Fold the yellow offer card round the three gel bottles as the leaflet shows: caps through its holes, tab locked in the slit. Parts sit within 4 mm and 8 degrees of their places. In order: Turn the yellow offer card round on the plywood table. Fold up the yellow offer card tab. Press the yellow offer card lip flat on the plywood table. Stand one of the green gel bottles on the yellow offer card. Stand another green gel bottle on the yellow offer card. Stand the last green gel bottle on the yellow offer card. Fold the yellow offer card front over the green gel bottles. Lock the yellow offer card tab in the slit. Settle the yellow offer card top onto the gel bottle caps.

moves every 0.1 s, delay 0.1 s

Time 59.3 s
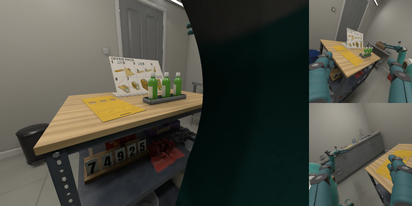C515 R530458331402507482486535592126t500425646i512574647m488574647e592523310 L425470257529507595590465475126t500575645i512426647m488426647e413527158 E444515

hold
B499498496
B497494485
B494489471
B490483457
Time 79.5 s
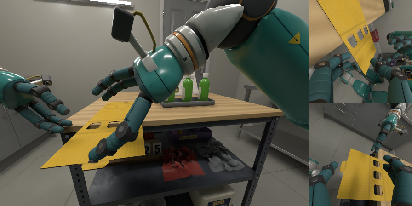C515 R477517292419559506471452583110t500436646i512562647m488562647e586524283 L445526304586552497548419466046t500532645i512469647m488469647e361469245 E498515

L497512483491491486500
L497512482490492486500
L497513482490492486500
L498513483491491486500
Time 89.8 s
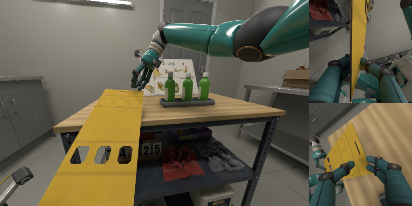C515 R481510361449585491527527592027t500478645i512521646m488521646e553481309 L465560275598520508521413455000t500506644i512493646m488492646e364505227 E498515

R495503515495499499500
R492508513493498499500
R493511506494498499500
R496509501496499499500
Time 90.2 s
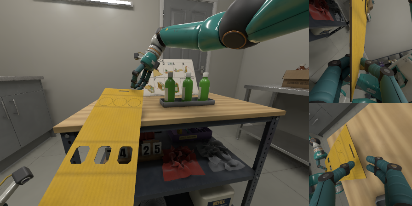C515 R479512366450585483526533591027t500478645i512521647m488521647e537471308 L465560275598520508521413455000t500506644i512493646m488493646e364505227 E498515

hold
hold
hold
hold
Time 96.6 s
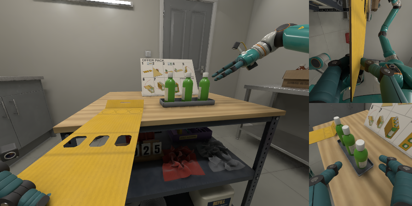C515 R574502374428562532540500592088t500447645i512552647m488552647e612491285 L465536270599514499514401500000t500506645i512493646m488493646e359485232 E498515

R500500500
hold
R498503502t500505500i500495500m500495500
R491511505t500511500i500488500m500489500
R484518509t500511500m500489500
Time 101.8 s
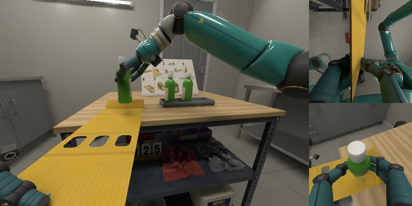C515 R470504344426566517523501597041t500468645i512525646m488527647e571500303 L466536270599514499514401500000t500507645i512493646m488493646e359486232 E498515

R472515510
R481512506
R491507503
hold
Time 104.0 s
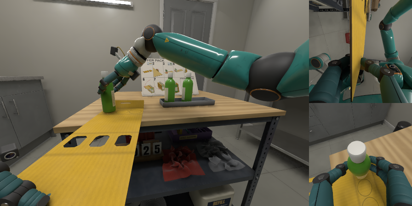C515 R456513348427566517522499597041t500468645i512525646m488527647e559502303 L466536270599514499514401500000t500507645i512493646m488493646e359485232 E498515

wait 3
R500500500t500508498i500495499m500493498
Rt500499500i500499500m500499500
Rt500498500i500501500m500502500
Rt500498500i500503500m500503500
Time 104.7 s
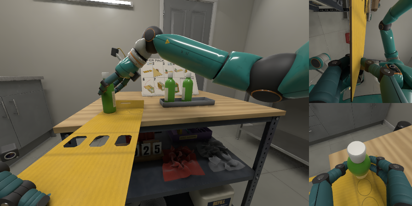C515 R456514348427566517522499597045t500465645i512526646m488528647e559502303 L466536270599514499514401500000t500507645i512493646m488493646e359485232 E498515

Rt500497500i500504500m500504500
Rt500492500i500511500m500510500
Rt500485500i500519500m500517500
Rt500482500i500522500m500520500
Rt500489500
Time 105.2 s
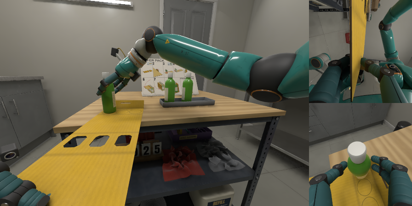C515 R456514348427566517522499597069t500455645i512540647m488541647e559502303 L466536270599514499514401500000t500507645i512493646m488493646e359486232 E498515

hold
hold
hold
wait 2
R501500500
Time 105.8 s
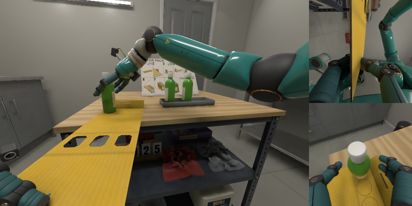C515 R456514348427566517522499597088t500447645i512552646m488552647e559502303 L466536270599514499514401500000t500507645i512493646m488493646e359486232 E498515

R501499500
R506495499
R513488497
R521481495
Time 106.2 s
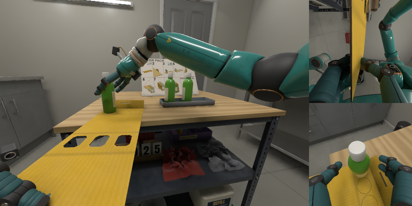C515 R459512347427566517522499597088t500447645i512552646m488552647e562501303 L466536270599514499514401500000t500507645i512493646m488493646e359485232 E498515

R527475494
R531469492500501500500
R534464489
R537462488500502500500e527488499
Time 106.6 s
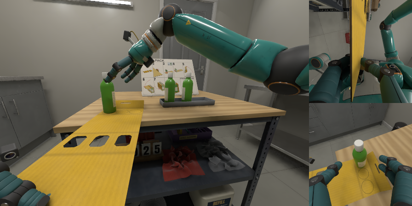C515 R472499343427566518524499597088t500447645i512552646m488552647e572497304 L465536270599514499514401500000t500507645i512493646m488493646e359485232 E498515

R539462489500502500500
R542466492500502501500
R546471496500502501500
R549478501499503501500
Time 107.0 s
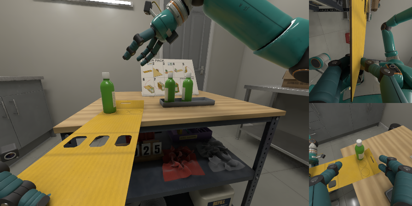C515 R490484340427565521527499596088t500447645i512552646m488552647e586492302 L466536270599514499514401500000t500507645i512493646m488493646e359486232 E498515

R552484506499503501500
R554492510500503501500
R553497513500503501500
R553501516500503501500e526504482
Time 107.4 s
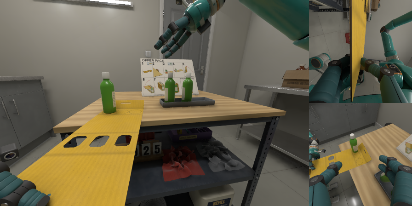C515 R513480343427564525532500595088t500447645i512552646m488552647e601490295 L466536270599514499514401500000t500507645i512493646m488493646e359486232 E498515

R552504518500503501500
R551509520500503500500
R547514523500503500500
R542521526500503501500
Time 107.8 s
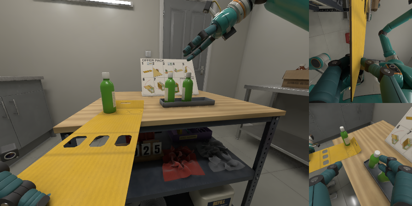C515 R534483352428563528536500593088t500447645i512552646m488552647e610492287 L466536270599514499514401500000t500507645i512493646m488493646e359485232 E498515

R536528529
R531532530500502500500
R527534531500502500500
R522530526500502500500
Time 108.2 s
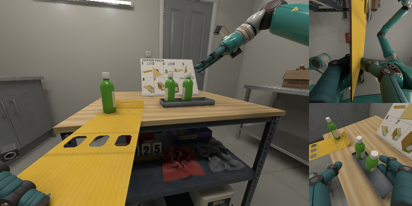C515 R549496365428562530539500592088t500447645i512552646m488552647e610496285 L466536270599514499514401500000t500507645i512493646m488493646e359485232 E498515

R516523519
R510513512501501500500
hold
R500501501
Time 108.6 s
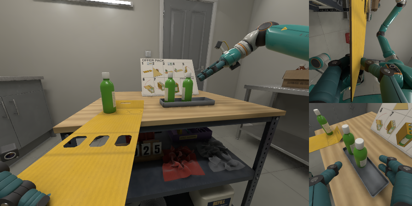C515 R554502370428562531540500592088t500447645i512552646m488552647e609497286 L466536270599514499514401500000t500507645i512493646m488493646e359485232 E498515

hold
hold
hold
R491508504t500506500i500495500m500497500
R481516508t500514500i500488500m500489500
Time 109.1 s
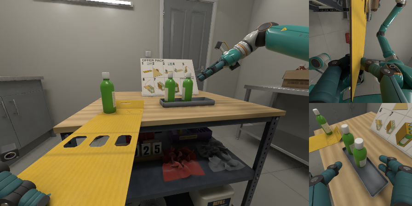C515 R553502371428562532540500592088t500447645i512552646m488552647e608498286 L466536270599514499514401500000t500507645i512493646m488493646e359486232 E498515

R476520509i500488500m500489500
R477519509t500508500i500488500m500489500
R481517508t500503500i500488500m500488500
R484513506t500503500i500488500m500488500
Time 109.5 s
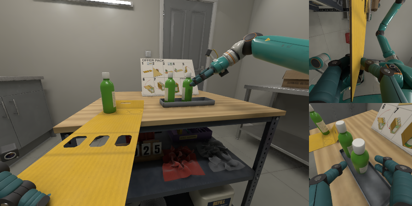C515 R544511374428562531540500592062t500460645i512538647m488540647e602501289 L466536270599514499514401500000t500507645i512493646m488493646e359486232 E498515

R491507504t500511500i500488500m500488500
Rt500512500i500495500m500489500
Rt500512500i500495500m500494500
Rt500501500m500497499
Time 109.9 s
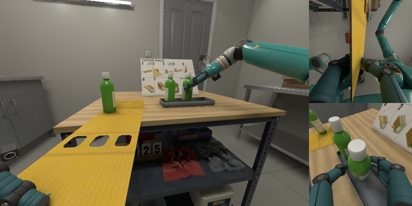C515 R541513376428562531540500592043t500468646i512527647m488529647e601502290 L466536270599514499514401500000t500507645i512493646m488493646e359485232 E498515

Rt500507498i500492498m500492497
R500500500t500513496i500488497m500486496
Rt500516495i500488496
Rt500517495i500487497m500485497
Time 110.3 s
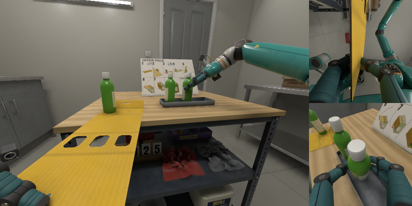C515 R541513376428562531540500592041t500469645i512525646m488527647e601502290 L466536270599514499514401500000t500507645i512493646m488493646e359485232 E498515

Rm500485496
hold
R500496500
R500491500
